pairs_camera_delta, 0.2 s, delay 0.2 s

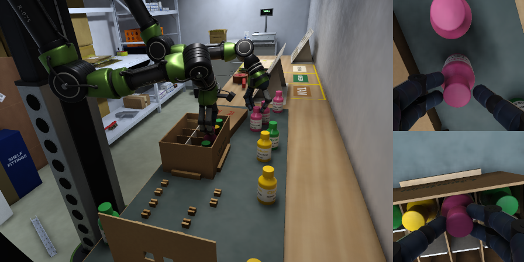R 46 -10 792, 7 90 43, -39 42 -82, 19, tips 0 -19 145, 12 17 147, -12 17 146. L 252 -96 1001, 7 89 45, 65 30 -70, 31, tips 0 25 145, 12 -24 147, -12 -24 147. Base. Camera 496, -7 -89 -45

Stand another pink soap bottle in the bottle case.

R: position x=+1 y=+19 z=+10 rotation rx=+0.0 ry=+0.1 rz=-0.2 grip=-15 thumb thumb_x=+0 thumb_y=+14 thumb_z=-5 index index_x=+0 index_y=-13 index_z=-4 middle middle_x=+0 middle_y=-11 middle_z=-4 | L: position x=+0 y=+0 z=+0 grip=-1 thumb thumb_x=+0 thumb_y=+0 thumb_z=+0 index index_x=+0 index_y=+0 index_z=+0 middle middle_x=+0 middle_y=+0 middle_z=+0 | base forward=+0 left=+0 turn_left=+0.0
